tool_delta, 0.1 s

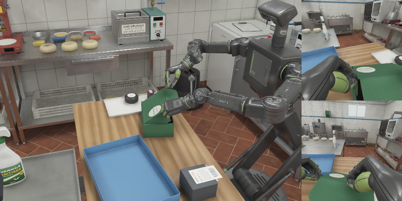R 102 706 1387, -22 77 -60, -97 -26 3, 0, tips 15 40 125, 21 51 126, 4 52 126, -12 53 122, -28 55 109. L 84 766 1238, -22 80 56, 96 8 26, 0, tips 15 -41 123, 21 -53 125, 4 -49 125, -13 -48 122, -28 -50 109. Base. Camera 1786, 0 50 87, 100 -1 0

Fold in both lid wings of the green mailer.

R493537522517497491500t501509496i500495498m500498498r500499500l501499500 L500500500500500500501t500500500i500502500m500500500r500500500l500500500 B500500500
